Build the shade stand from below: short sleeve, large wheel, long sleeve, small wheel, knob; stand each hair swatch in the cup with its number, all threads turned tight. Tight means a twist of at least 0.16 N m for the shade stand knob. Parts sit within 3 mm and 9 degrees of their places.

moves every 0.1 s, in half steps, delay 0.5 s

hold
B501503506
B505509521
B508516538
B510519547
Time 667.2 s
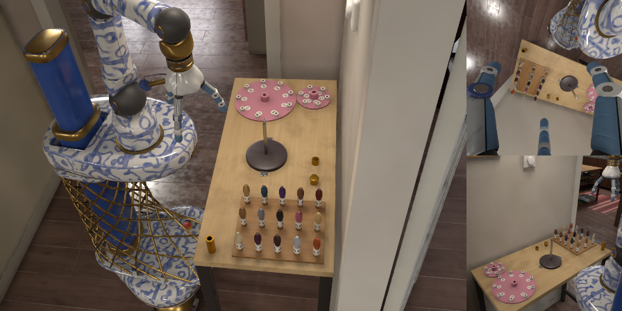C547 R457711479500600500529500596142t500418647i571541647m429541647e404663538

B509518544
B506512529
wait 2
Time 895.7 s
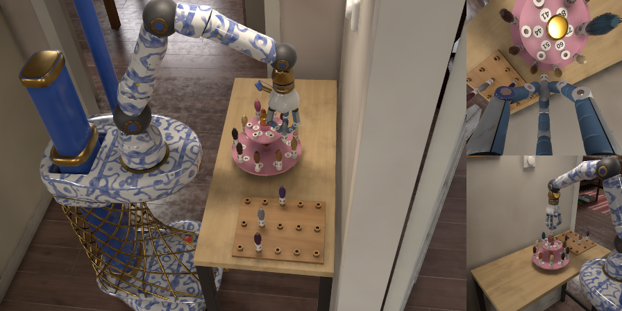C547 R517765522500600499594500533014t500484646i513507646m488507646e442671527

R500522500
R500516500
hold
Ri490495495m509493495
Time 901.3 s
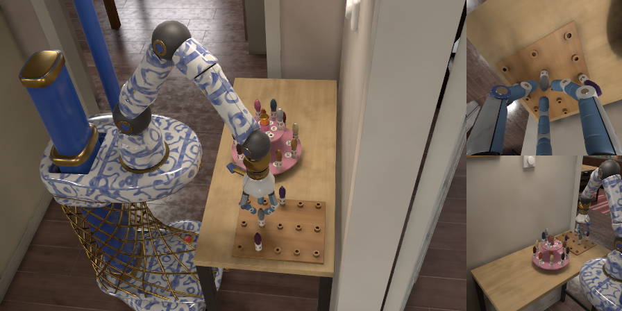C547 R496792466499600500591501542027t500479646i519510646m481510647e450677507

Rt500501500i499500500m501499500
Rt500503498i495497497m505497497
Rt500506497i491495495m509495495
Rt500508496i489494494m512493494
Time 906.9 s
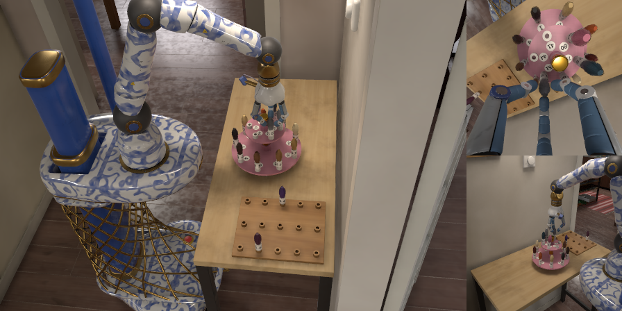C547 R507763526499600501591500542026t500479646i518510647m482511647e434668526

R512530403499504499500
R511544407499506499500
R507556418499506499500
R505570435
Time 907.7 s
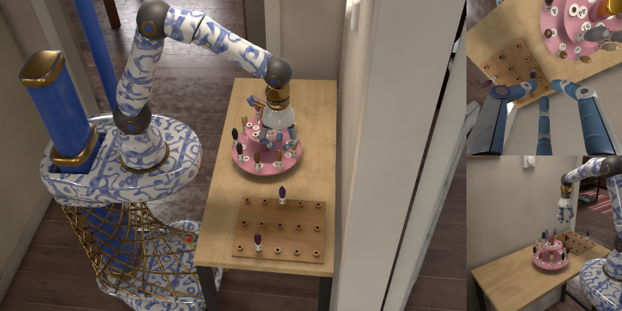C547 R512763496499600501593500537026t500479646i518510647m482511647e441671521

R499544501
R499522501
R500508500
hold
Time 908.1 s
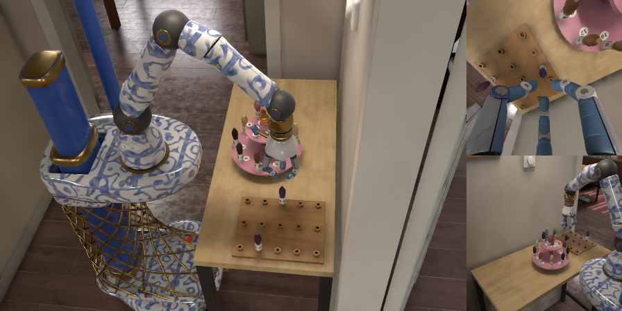C547 R513779485499600501594500534026t500479646i518510647m482511647e451676516

hold
R500500500
R500510500
R499520499
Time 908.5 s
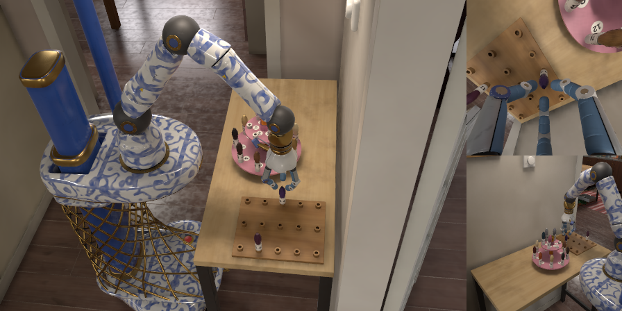C547 R513790485500600500594500533026t500479646i518510647m482511647e455679516

R499530499
R500532500t500502500i497499500m503498500
R500526500t500505500i495498500m505497500
R500518500
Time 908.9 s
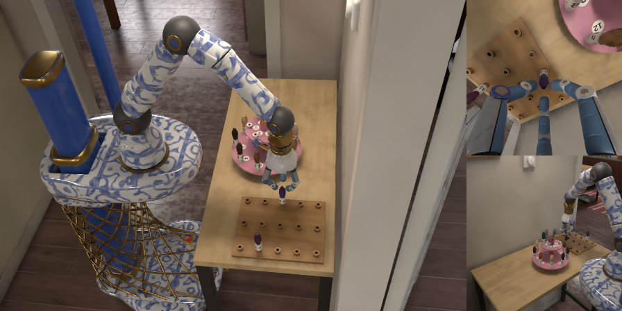C547 R513790485500600500594500533026t500479646i518510647m482511647e455679515

Rt500505500i495497500m505497500
R500502500t500505500i495497500m505497500
Rt500501500i498499499m502499499
Rt500504498i494496496m506496496
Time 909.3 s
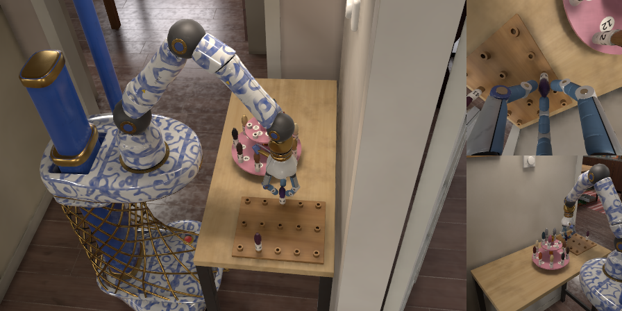C547 R513796485500600500594500533024t500480646i517510647m483510647e458681515

Rt500507496i490494494m510494494
Rt500508495i489493493m511494493
R500498500t500508496m511494494
R500488500i490494494
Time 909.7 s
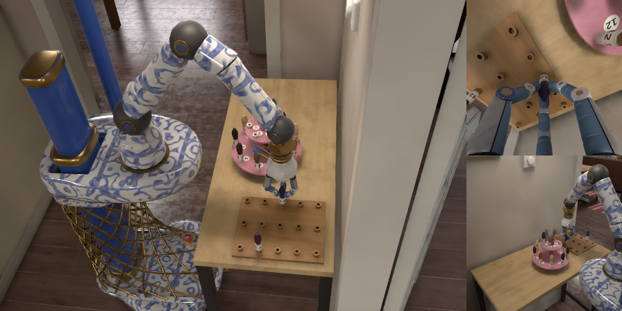C547 R513798485500600500594500533015t500484647i513508648m487508648e459682514

R499472501
R494450513
R487432529
R477426552
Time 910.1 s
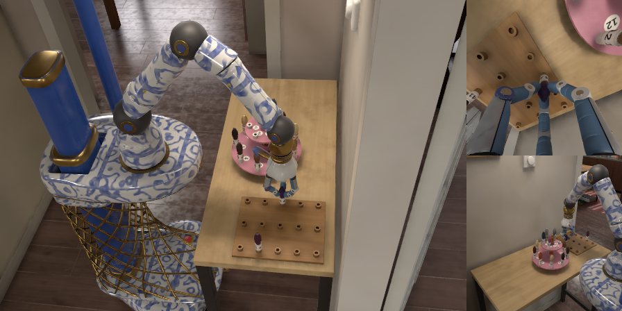C547 R513798485500600500594500533014t500484646i513507646m488507646e459682514

R469430569
R466436580
R465440584
R466440585
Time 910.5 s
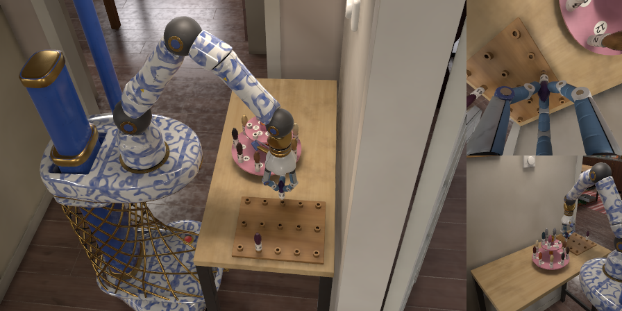C547 R512791486500600500594500533014t500484646i513507646m488507646e456679515

R467440584
R469438582
R470438581
R475442569
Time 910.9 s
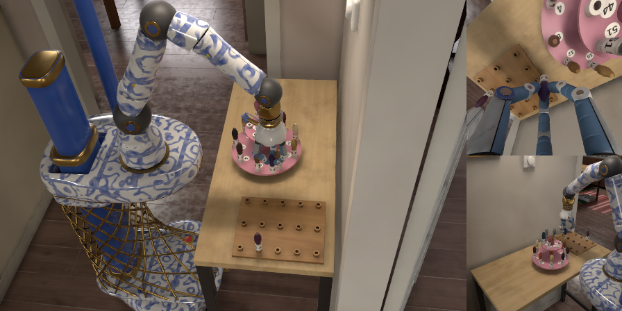C547 R505776501501600500594499533014t500484646i513507646m488507646e442671521

R481454553
R490482532
R497508519
R500524508
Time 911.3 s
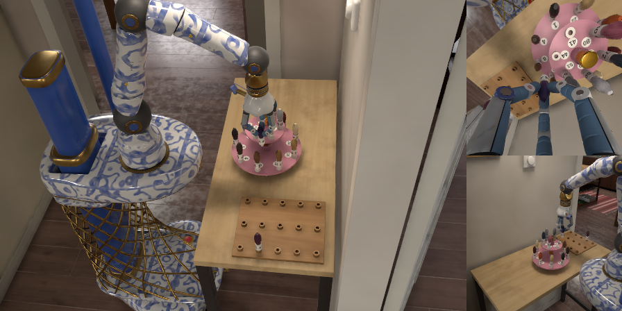C547 R499763518501600499594500533014t500484646i513507646m488507646e427666524

R500526503
R499516499
R499506499
R500502500i490495495m509494495
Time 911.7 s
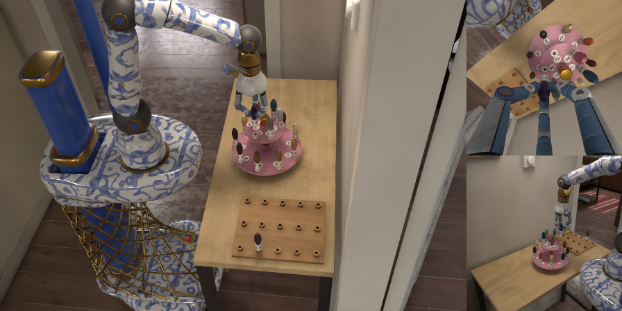C547 R495757528500600500594500533014t500484646i513507646m488507646e419664524

hold
hold
hold
R499504499
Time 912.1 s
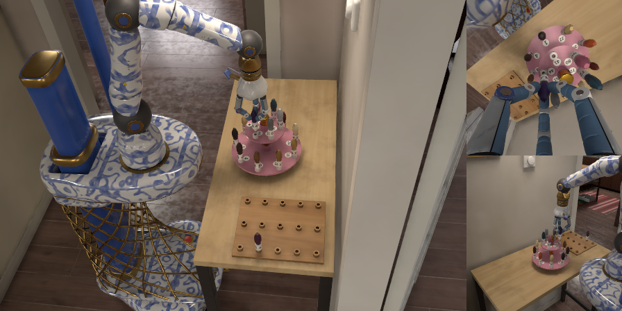C547 R495761528500600500594500533014t500484646i513507646m488507646e421665525

R499512499
R500518500
R500520500
R500518500
R501516499t500506497i493496496m507496496
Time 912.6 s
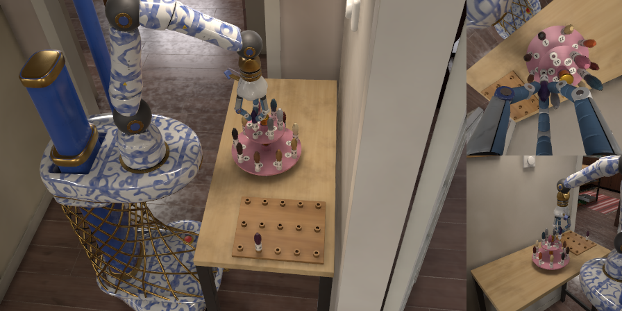C547 R495761529500600500594500533014t500484646i513507646m487507646e422665525

R500510500t500502499i498498499m503498499
R500506500t500499500i501500500m499500500
Rt500499500i501501500m499501500
Rt500498500i501501500m498501500
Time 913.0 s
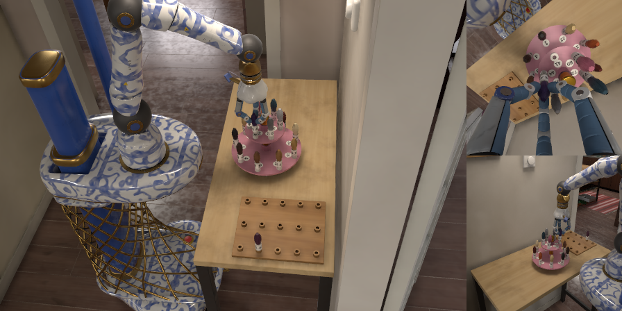C547 R495764528500600500594500533014t500484646i513507646m487507646e423665525

R500500500t500498500i502501500
Rt500497500i503502500m497501500
Ri503502500m497502500
Rm497502500
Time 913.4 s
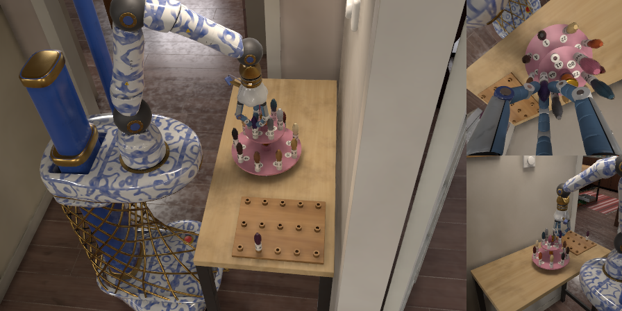C547 R495767528500600500594500533016t500483646i514508646m487507647e424665525

R500492500t500499500i502501500m498502500
R500480500
R501462493
R502448483
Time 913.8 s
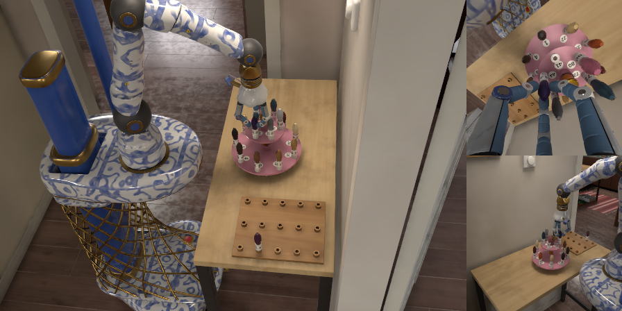C547 R495767528500600500594500533021t500481646i516509646m485508647e424665525

R504450460500498500500
R504464430
R502484408499496501500
R502500397
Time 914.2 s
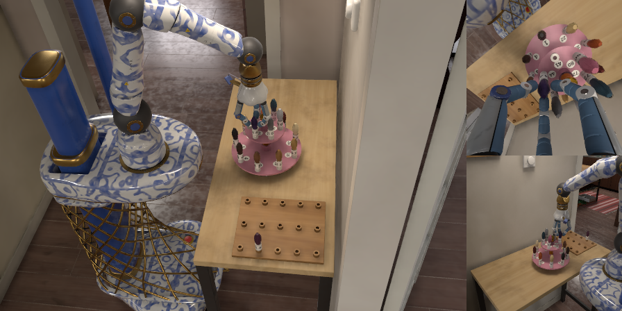C547 R495765528500600500594500533026t500479646i518511646m482510647e423665525

R500510395
R499516394500498500500
R499520394500496500500
R498522395497496500500
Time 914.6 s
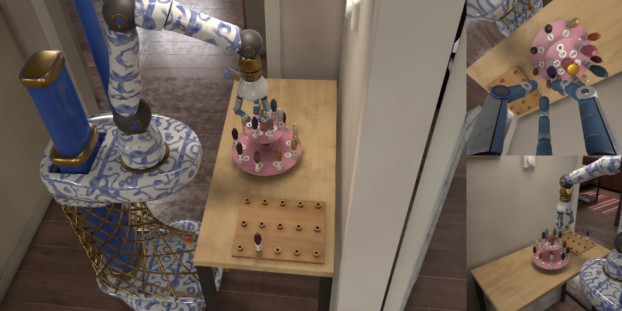C547 R496756520500600500594500534027t500479646i518511646m482511647e420664523

R496524397497496500500e543512488
R495526395
R496528397499498499500
R495528395499498499500
